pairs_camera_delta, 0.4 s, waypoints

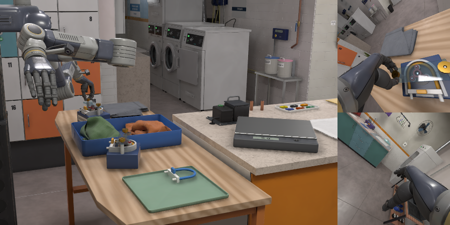R -318 -22 1142, 10 99 -7, 42 -11 -90, 96, tips 15 -12 123, 21 106 124, 4 106 125, -13 107 122, -28 104 102. L -464 -83 2478, -1 97 25, -55 20 -81, 19, tips 14 -30 124, 24 -64 126, 6 -64 125, -10 -41 56, -22 -41 52. Base. Camera 699, 1 -97 -26

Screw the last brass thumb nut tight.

R: position x=+1 y=+0 z=+1 | L: position x=+2 y=+0 z=+0 rotation rx=-0.5 ry=+47.6 rz=+12.2 grip=-14 thumb thumb_x=+2 thumb_y=-12 thumb_z=-3 index index_x=-1 index_y=+7 index_z=-2 middle middle_x=+0 middle_y=+5 middle_z=-2 ring ring_x=-1 ring_y=-2 ring_z=-1 little little_x=+0 little_y=-1 little_z=-1 | base forward=+0 left=-1 turn_left=+0.0
